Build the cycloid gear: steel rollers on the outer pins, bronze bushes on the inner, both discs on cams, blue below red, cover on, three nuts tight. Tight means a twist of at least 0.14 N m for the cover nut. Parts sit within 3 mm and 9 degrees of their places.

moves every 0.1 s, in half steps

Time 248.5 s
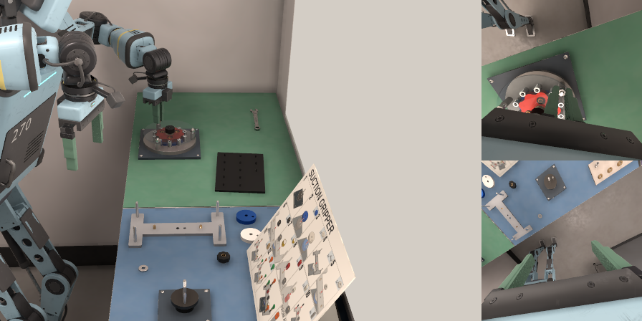C530 R429664542501600500477500403110e354617527 L442746745500600500543500591012e381683791

L501500498500500500515
L501500498500500500508
hold
hold
L499500502500490500500
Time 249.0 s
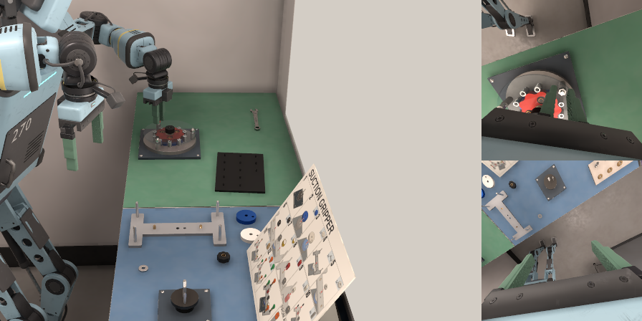C530 R429664542501600500477500403110e354617527 L442746745500600500543500590020e381683791

L499500502500450500500
L500500500500408500500
L500502500500390500500
L500500500500386500500e499496502
L500500500500386500500
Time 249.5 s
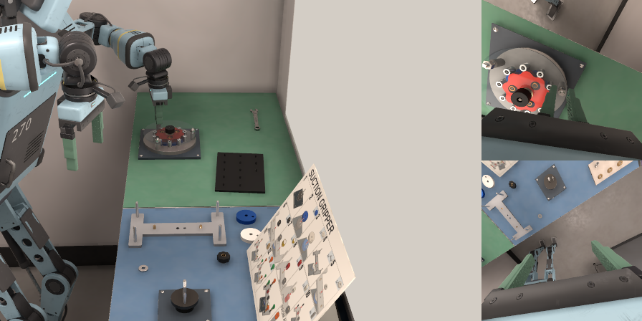C530 R429664542501600500477500403110e354617527 L442746745500600500475500597020e381683791

L500500500500386500500
L500500500500384500500
L500500500500386500500
L500500500500386500500
L500500500500386500500e499498502
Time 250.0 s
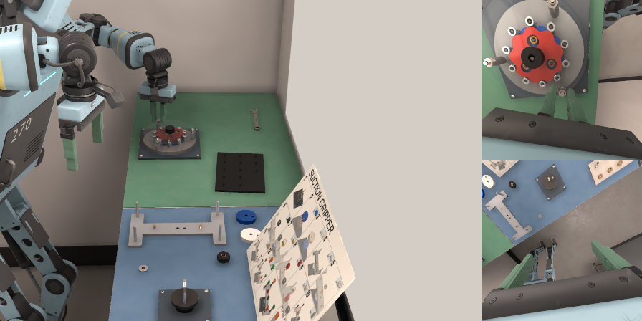C530 R429664542501600500477500403110e354617527 L442746745500600500401500512020e381685791

L500500500500386500500
L500500500500386500500
L500500500500384500500
L500500500500386500500
L500500500500386500500e500500500
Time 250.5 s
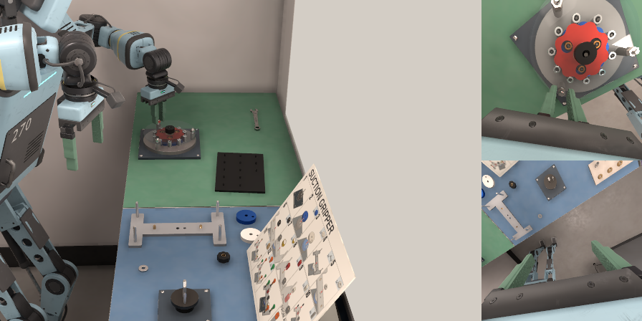C530 R429664542501600500477500403110e354617527 L442746745500600500435500424020e381685791

L500500500500386500500
L500500500500386500500
L500500500498386499500
L500500500498384499500e497500500
L500500500500384500500
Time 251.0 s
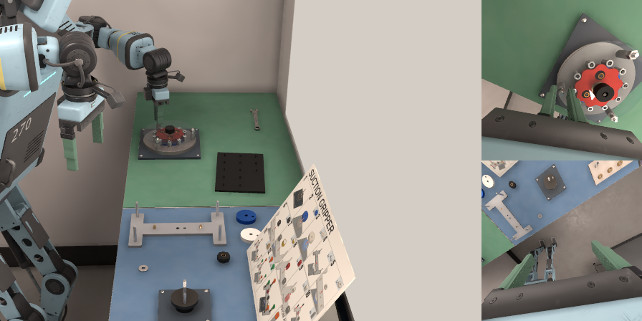C530 R429665542501600500477500403110e354617527 L442746745500600500547500412020e380686791

L500500500500386500500
L500500500500386500500
L500500500500386500500
L500500500500394500480
L500500500500434500500
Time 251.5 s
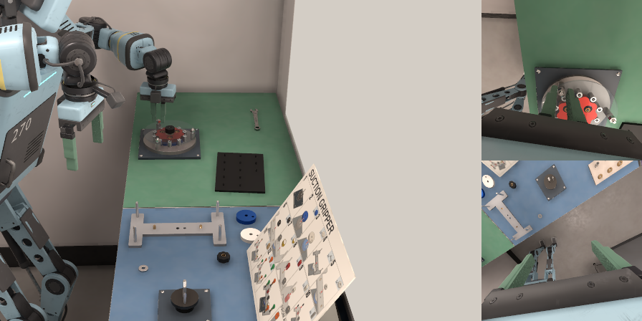C530 R429664542501600500477500403110e354617527 L442746745500600500599500490018e380687791

L503500500498478499500
hold
L503500500501508498500
L503500500501550498500
L501500498500592500500e500490503
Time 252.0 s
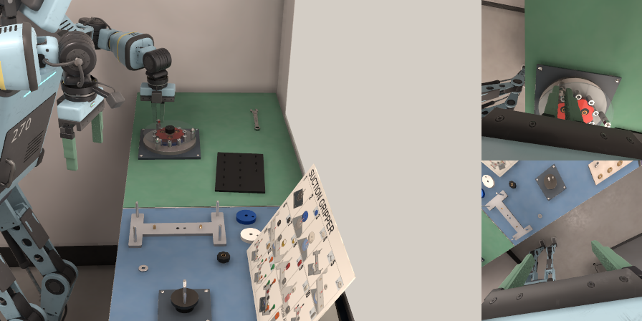C530 R429664542501600500477500403110e354617527 L442746745500600500600500494012e380688791

L501500498500612500500
L503500500500616500500
L503500500500616500500
L503500500500616500500
L503500500500616500500e502492501
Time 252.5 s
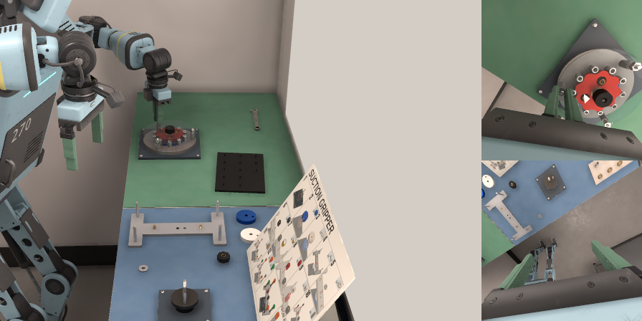C530 R429664542501600500477500403110e354617527 L442746745500600500542500409012e381686791

L503500500500616500500
L503500500500616500500
L503500500500616500500
L501500498500616500500e502492501
L501500498500616500500
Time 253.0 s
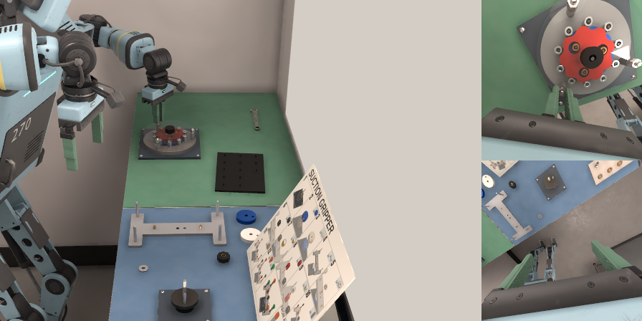C530 R429664542501600500477500403110e354617527 L442746745500600500448500415012e381685791

L501500498500616500500
L501500498498614499500
L501500498500614500500
L501500498500616500500
L501500498500616500500e502492501
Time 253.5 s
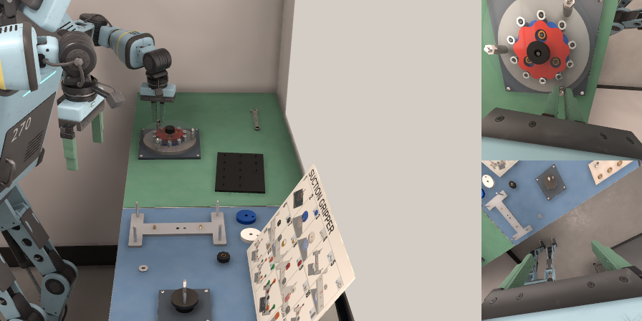C530 R429664542501600500477500403110e354617527 L442746745500600501400500507012e381685791

L501500498500616500500
L501500498500614500500
L501500498500616500500
L501500498500616500500
L501500498500614500500
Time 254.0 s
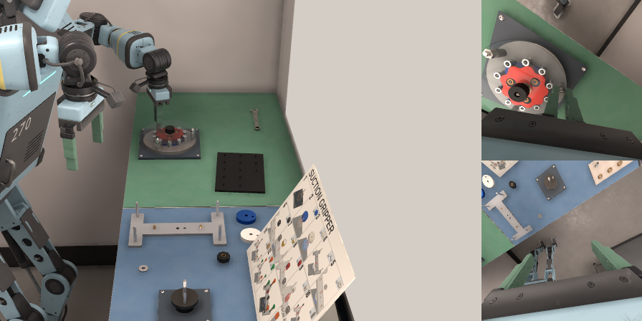C530 R429664542501600500477500403110e354617527 L442746745500600501471499596012e381684791

L501500498499614502500e500492503
L501500498499608502500
L501500498500566500500
L501500498498522499500
L501500498498504499500
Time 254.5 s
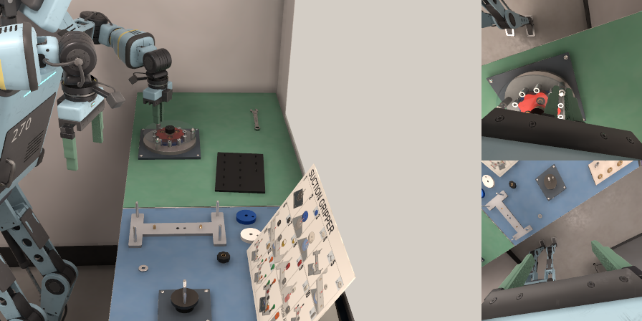C530 R429664542501600500477500403110e354617527 L442746745500600500542500591012e381683791

hold
L501500498500500500515
L501500498500498500508
hold
hold
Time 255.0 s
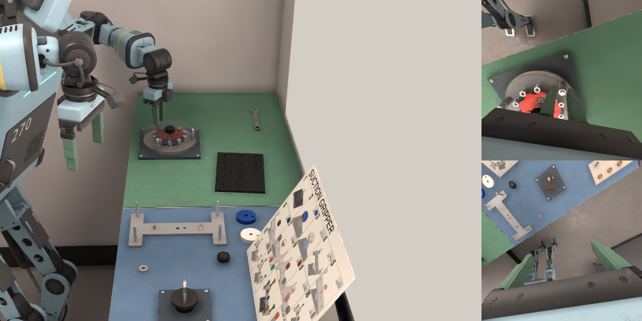C530 R429664542501600500477500403110e354617527 L442746745500600500542500591020e382683791

L499500502500492500500
L500500500500452500500
L500500500500408500500
L500500500500390500500
L500502500500386500500e499498502
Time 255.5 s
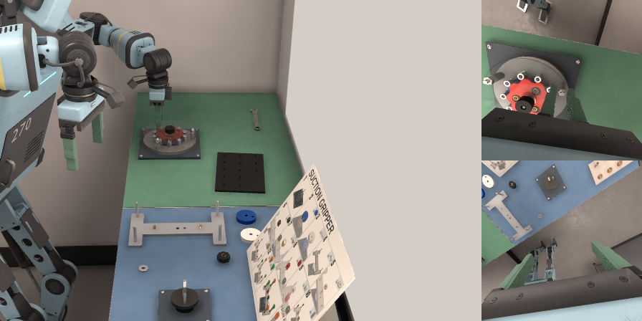C530 R429664542501600500477500403110e354617527 L442746745500600500486500599020e381684791

L500502500500384500500
L500500500500386500500
L502498501500386500500
L500500500500386500500
L500500500500386500500e500500500
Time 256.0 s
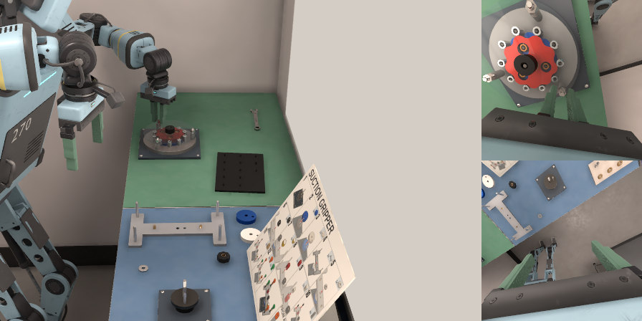C530 R429664542501600500477500403110e354617527 L442746745500600500406500533020e381684791

L500500500500386500500
L500500500500386500500
L500500500500386500500
L500500500500384500500e499498502
L500500500500386500500
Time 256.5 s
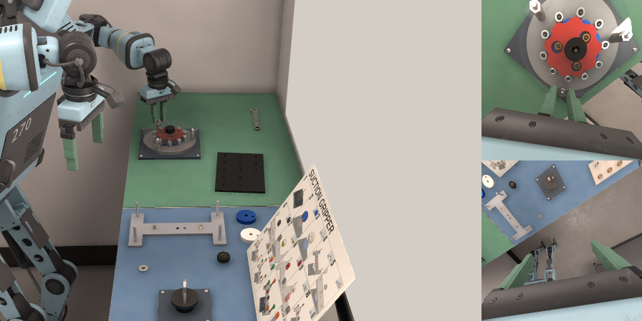C530 R429665542501600500477500403110e354617527 L442746745500600500427500432020e381685791

L498500499500386500500
L500500500500386500500
L500500500500386500500
L500500500500386500500e500500500
L500500500498386499500
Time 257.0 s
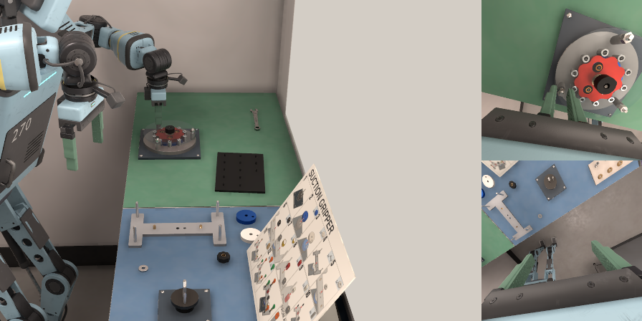C530 R429664542501600500477500403110e354617527 L442746745500600500527500404020e381686791

L500500500498384499500
L500502500500384500500
L502500501500386500500e502496501
L500500500500386500500
L498500499500394500480
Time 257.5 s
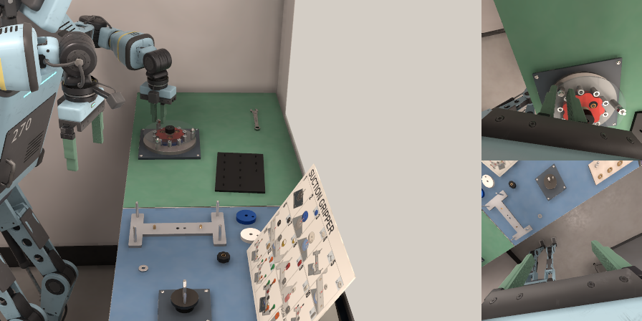C530 R429665542501600500477500403110e354617527 L442747745500600500598500479020e381686791

L500498500500434500500
L500500500500476500500
hold
L502500501500510500500
L502500501500550500500
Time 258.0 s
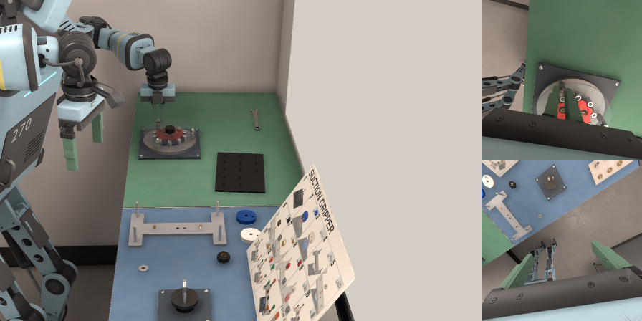C530 R429664542501600500477500403110e354617527 L442746745500600500600500506012e381687791

L502500501500592500500
L502500501500610500500
L502500501500614500500
L503500500500616500500e500490503
L503500500500616500500
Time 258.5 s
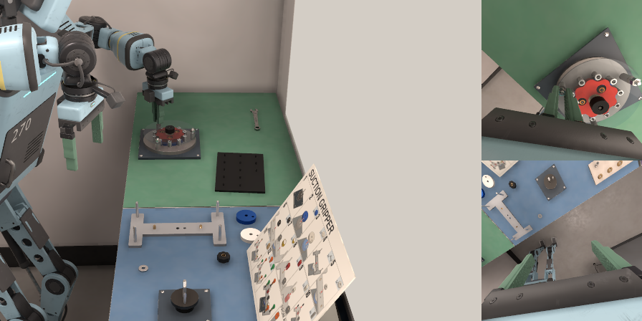C530 R429664542501600500477500403110e354617527 L442746745500600500569500428012e381686791

L503500500500616500500
L503500500500616500500
L503500500498616499500
L503500500498616499500e499492502
L503500500500616500500
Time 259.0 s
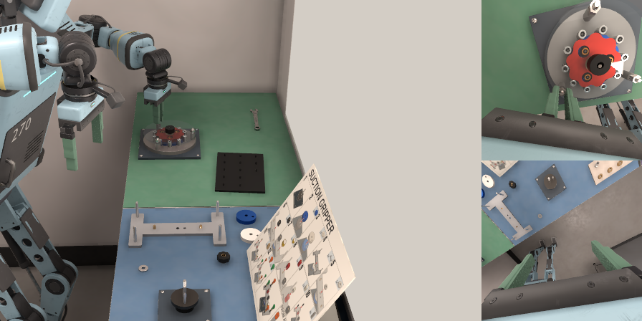C530 R429664542501600500477500403110e354617527 L442747745500600500468500405012e381685791

L503500500500616500500
L503500500500616500500
L501500498500616500500
L501500498500616500500
L501500498500616500500
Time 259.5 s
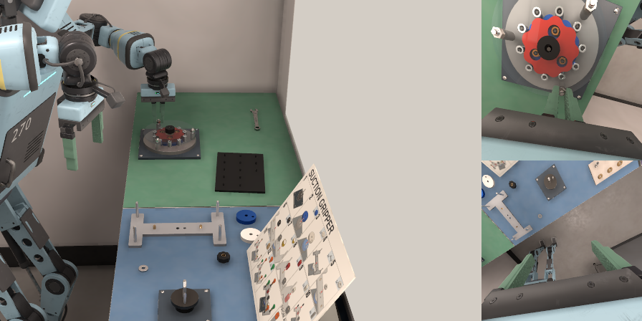C530 R429664542501600500477500403110e354617527 L442747745500600500400500496012e381684791

L501500498500616500500e502492501
L501500498500614500500
L501500498500614500500
L501500498499616502500
L501500498499614502500
